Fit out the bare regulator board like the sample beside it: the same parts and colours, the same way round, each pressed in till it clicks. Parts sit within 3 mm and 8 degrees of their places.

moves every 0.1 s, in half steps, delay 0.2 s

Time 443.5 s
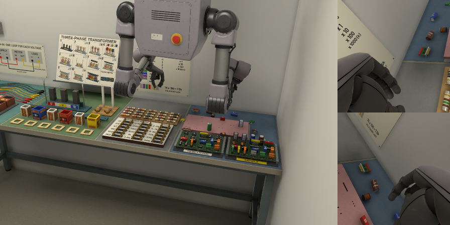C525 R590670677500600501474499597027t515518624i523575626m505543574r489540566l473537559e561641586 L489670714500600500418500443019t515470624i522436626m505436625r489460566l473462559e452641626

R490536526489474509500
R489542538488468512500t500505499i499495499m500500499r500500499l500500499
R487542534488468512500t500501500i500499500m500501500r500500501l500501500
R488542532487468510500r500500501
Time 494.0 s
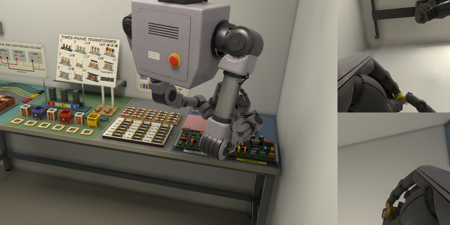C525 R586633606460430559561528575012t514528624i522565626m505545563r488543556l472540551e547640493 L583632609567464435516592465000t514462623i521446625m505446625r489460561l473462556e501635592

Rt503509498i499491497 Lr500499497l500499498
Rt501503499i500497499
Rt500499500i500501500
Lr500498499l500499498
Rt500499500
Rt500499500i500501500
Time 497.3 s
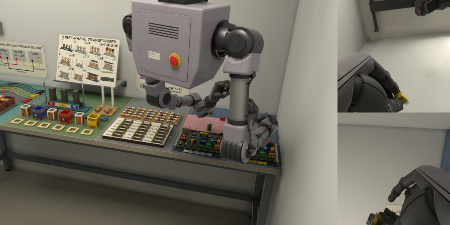C525 R590642602436450558557519580023t515520624i523573626m505543574r489540566l473538559e564641489 L579635611573475437506595469000t516461623i521446625m505447625r488457556l472460551e495638590

R479514498496494462500 L469516514509490529500
R479516496496494462500 L468516512509490529500
R481518497494494463500 L468516512509490529500
R483518497495494465500 L468516512509490529500
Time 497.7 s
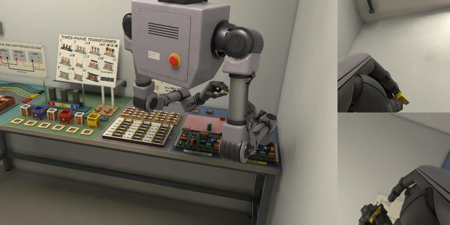C525 R584646602422472556557506582023t515520624i523573626m505543574r489540566l473538559e563641489 L572639615581497441486596476000t515461623i521446625m505447625r488457556l472460551e480641586

R487518495497492464500 L469516514509490529500
R488520492496492462500 L469516514509490531500
R492520493494494463500 L469516514509490531500
R494522492494494463500 L468516512507490530500
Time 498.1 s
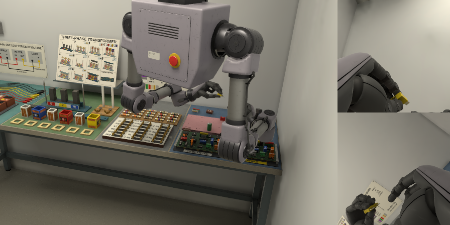C525 R581651600415495552552494585023t515520624i523573626m505543574r489540566l473538559e562641490 L566644618583519448467592481000t515461623i521446625m505447625r488457556l472460551e467641584

R496522491494494463500 L470516511509490529500
R500522491493494466500 L473516512509490529500
R502522490493492464500 L471518513509490531500
R504520489493492464500 L471516513509490529500
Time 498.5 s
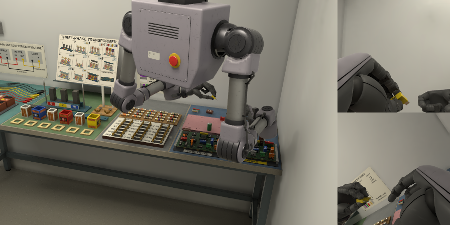C525 R580657598415522548546485588023t515520624i523573626m505543574r489540566l473538559e561641490 L559648621580541456448584484000t515461623i521446625m505447625r488457556l472460551e456640582

R508520488494494463500 L471516513509490529500
R511522484493494464500 L472518510509492529500
R514522483491494465500 L472518510509492531500
R519518483491494465500 L473516512509490531500
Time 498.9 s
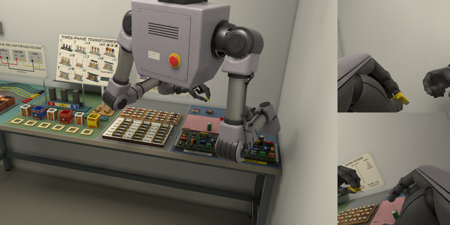C525 R581662596422546542536478591023t515520624i523573626m505543574r489540566l473538559e560641490 L552652624572560464432572485000t515461623i521446625m505447625r488457556l472460551e447638581

R520518482491492465500 L473516512510490528500
R522516481491492465500 L473518512510490528500
R524516480490494463500 L473518512509490531500
R527512477488494464500 L473518512509490531500
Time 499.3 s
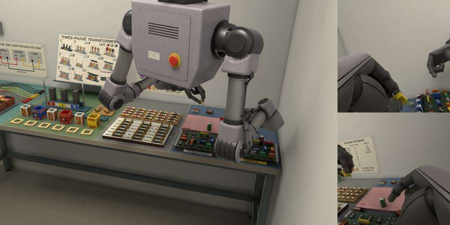C525 R586667591435568534525477594023t515520624i523573626m505543574r489540566l473538559e559641490 L546657627559577474419557484000t515461623i521446625m505447625r488457556l472460551e444637579

R529510476488494464500 L473520512509490531500
R532508475486494465500 L475520513509490531500
R534508474486496465500 L475518513509490531500
R537504470487496466500 L473518514509492531500
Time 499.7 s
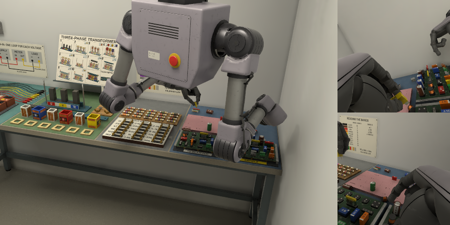C525 R592671586454585525515479597023t515520624i523573626m505543574r489540566l473538559e558641491 L539661630542589484410538481000t515461623i521446625m505447625r488457556l472460551e445637575

R536502468485496467500 L473518512509492531500
R540498467483496466500 L474520511509490531500
R539494465483496466500 L475520513509490531500
R541490464483496466500 L475520513509490531500
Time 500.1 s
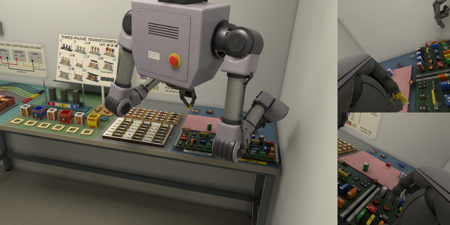C525 R601672579477596515508487599023t515520624i523573626m505543574r489540566l473538559e557641491 L533666634521597492405519477000t515461623i521446625m505447625r488457556l472460551e452639570

R538490463482498471500 L477518512509492529500
R524492476489498481500 L485512507506496519500
R509498491494500492500 Lt506463479i498524487
L498500501
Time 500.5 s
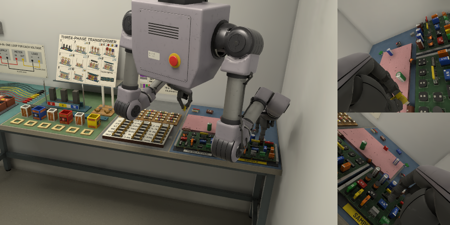C525 R610670571499600502505498600023t515520624i523573626m505543574r489540566l473538559e556641491 L527670637501600499404501471000t515461623i521446625m505447625r488457556l472460551e462641565

R499500503500500500500
hold
hold
hold
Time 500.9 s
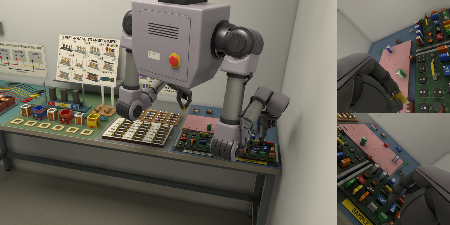C525 R611670570501600501504499600023t515520624i523573626m505543574r489540566l473538559e556641492 L526670637500600500404500471000t515462623i521446625m505447625r488457556l472460551e464641564

B494498496
B484493489
B472488480
B460484473
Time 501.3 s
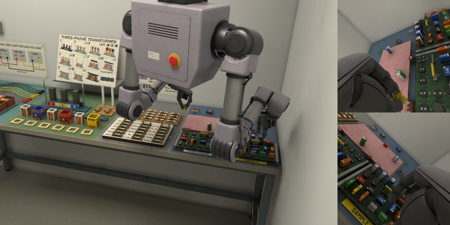C525 R611670569501600501505499600023t515520624i523573626m505543574r489540566l473538559e556641491 L527670636500600500404500472000t515462623i521446625m505447625r488457556l472460551e464641564

B452481468
B445479463
B442478460
B441477460
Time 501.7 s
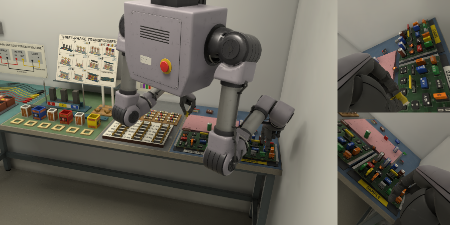C525 R608670541500600501513499599023t515520624i523573626m505543574r489540566l473538559e548641472 L530670615500600500402500480000t515462623i521446625m505447625r488457556l472460551e462641551

B440477459
B445479463
R499500503 B452481467
B460484473
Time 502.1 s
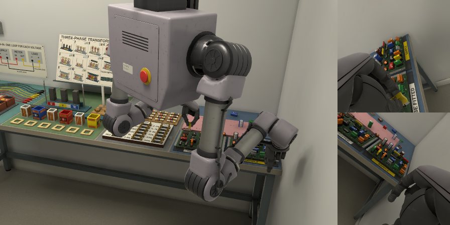C525 R600670503501600501525499597023t515520624i523573626m505543574r489540566l473538559e532641442 L531670585500600500400500492000t515462623i521446625m505447625r488457556l472460551e457641531

B470488479
B481492486
hold
hold
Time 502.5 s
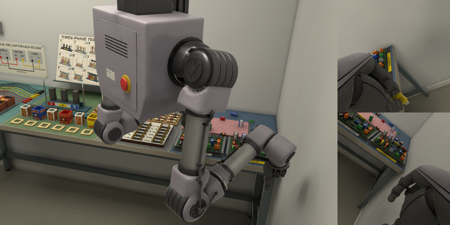C525 R592670479501600501533499594023t515520624i523573626m505543574r489540566l473538559e518641421 L530670567500600500400500499000t515462623i521446625m505447625r488457556l472460551e451641517

hold
hold
hold
hold
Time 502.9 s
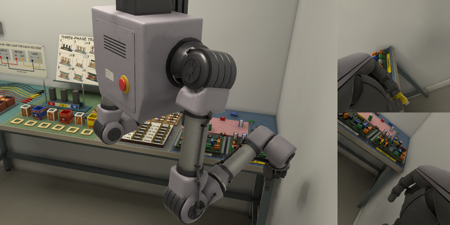C525 R592670479501600501533499594023t515520624i523573626m505543574r489540566l473538559e517641420 L531670567500600500400500500000t515462623i521446625m505447625r488457556l472460551e450641516

hold
L499510507494488507500
L499522513486474513500
L501524517484468514500
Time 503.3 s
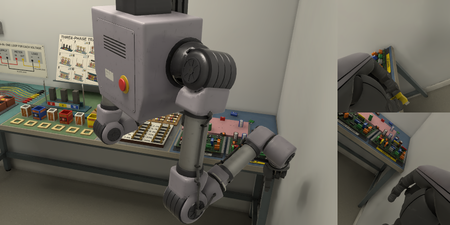C525 R592670479501600501533499594023t515520624i523573626m505543574r489540566l473538559e517641420 L531670567499600500400499499000t515462623i521446625m505447625r488457556l472460551e450641516

L498524516485470515500
L498522514487470515500
L498522516487468515500
L500520515489468514500
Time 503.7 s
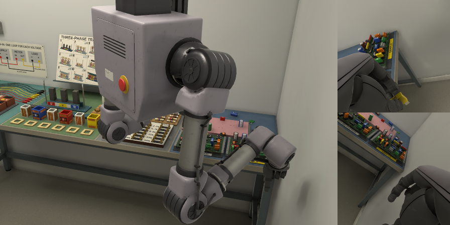C525 R592670479501600501533499594023t515520624i523573626m505543574r489540566l473538559e517641420 L530675570490599487403487477000t515462623i521446625m505447625r488457556l472460551e454642518

L501520517489466516500
L500518515489466516500
L500518515491468515500
L500518515493466514500
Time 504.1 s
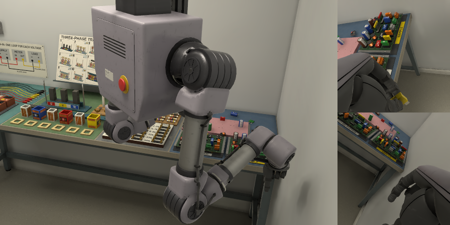C525 R592670479501600501533499594023t515520624i523573626m505543574r489540566l473538559e517641420 L530680573484595475414474456000t515462623i521446625m505447625r488457556l472460551e459642520

L500516515492466512500
L500514515492466512500
L501514517495466513500
L502514514495466513500
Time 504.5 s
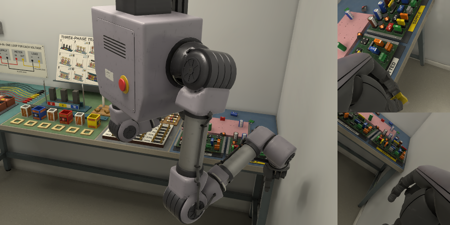C525 R592670479501600501533499594023t515520624i523573626m505543574r489540566l473538559e517641420 L530683576482592464431463438000t515462623i521446625m505447625r488457556l472460551e464642522

L502514514495466513500
L501512517498466514500
L501510517499466513500
L501510517499464513500
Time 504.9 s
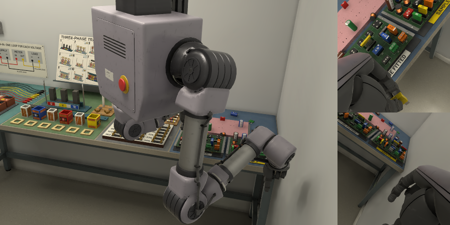C525 R592670479501600501533499594023t515520624i523573626m505543574r489540566l473538559e517641420 L530686579484588456452454425000t515462623i521446625m505447625r488457556l472460551e468642525

L501510517501464513500
L501508517501466513500
L501508517501466513500
L501506517503464512500
